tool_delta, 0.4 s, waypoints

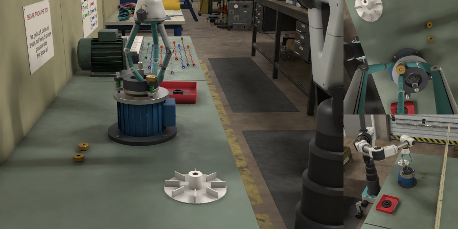R -57 285 1142, 0 100 0, -75 0 66, 44, tips 0 -28 199, 25 14 200, -24 14 199. Base. Camera 466, 0 32 95, 100 1 0

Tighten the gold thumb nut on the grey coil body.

R500500501500500447499t500500500i500499500m500500500 B500500500
